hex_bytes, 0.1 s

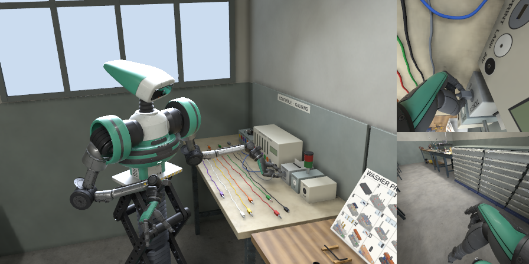R -187 759 1096, 43 80 -41, -70 1 -72, 72, tips 15 -12 123, 15 106 124, 6 43 74, -10 40 66, -22 39 60. L 418 791 1693, 87 12 -49, 18 -98 9, 0, tips 7 -40 122, 15 -65 127, 6 -45 63, -10 -43 56, -22 -42 51. Base. Camera 850, -1 30 95, 100 5 0

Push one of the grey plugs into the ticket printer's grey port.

800800800800800800416800800800800800800800800800800800800800800800800800800800800800FFF7DA8F48747C06F488D80082681A80082682680380F83A800800800
